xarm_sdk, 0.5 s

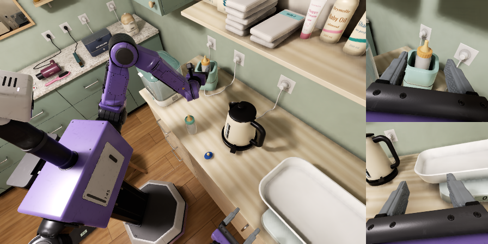R 629 -65 144, 63 75 -17, 77 -64 0, 72. L 405 617 247, 9 98 -17, 100 -9 0, 70. Camera 555 -156 878, -24 54 -81, 97 17 -18
right.set_servo_cartesian([629.3, -65.3, 143.7, 179.3, -80.0, 50.6])
right.set_gripper_position(654)
left.set_servo_cartesian([404.8, 616.7, 246.8, -179.7, -80.1, 84.3])
left.set_gripper_position(636)

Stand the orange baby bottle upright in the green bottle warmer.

right.set_servo_cartesian([629.2, -65.2, 143.8, 179.3, -79.9, 50.6])
left.set_servo_cartesian([403.1, 601.9, 261.7, -179.2, -80.2, 84.1])
